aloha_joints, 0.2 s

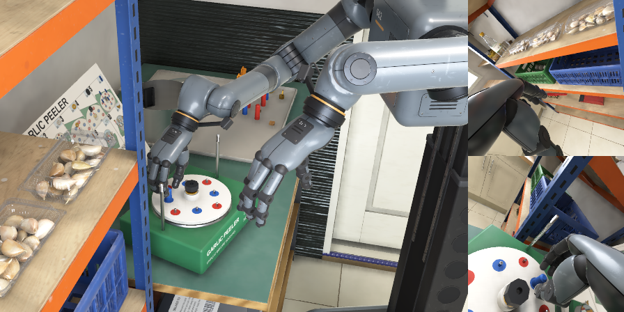R joints 36 23 -48 94 35 -57 11, 595 42 129, 7 6 -100, 68 73 9, 24, tips 17 27 123, 25 67 124, 6 67 124, -13 40 66. L joints 65 134 -65 123 -88 55 -134, 427 431 384, 0 -1 -100, -87 -50 1, 96, tips 17 13 122, 29 -106 123, 6 -107 125, -18 -107 121. Torso joints 743. Base. Camera 593 1201 958, -10 -83 -54, -99 10 3
[1.131, 2.340, -1.139, 2.146, -1.534, 0.964, -2.341, 1.00, 0.017, 0.013, 0.122, 0.029, -0.106, 0.123, 0.006, -0.107, 0.125, -0.018, -0.107, 0.121, 0.631, 0.405, -0.844, 1.632, 0.604, -0.990, 0.191, 0.25, 0.017, 0.027, 0.123, 0.025, 0.067, 0.124, 0.006, 0.067, 0.124, -0.013, 0.040, 0.066, 0.743, 0.000, 0.000, 0.000]

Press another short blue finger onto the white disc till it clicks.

[1.132, 2.343, -1.137, 2.149, -1.534, 0.965, -2.340, 1.00, 0.017, 0.013, 0.122, 0.029, -0.106, 0.123, 0.006, -0.107, 0.125, -0.018, -0.107, 0.121, 0.607, 0.460, -0.805, 1.736, 0.608, -1.052, 0.221, 0.25, 0.017, 0.026, 0.123, 0.026, 0.068, 0.124, 0.006, 0.068, 0.124, -0.013, 0.040, 0.067, 0.743, 0.000, 0.000, 0.000]
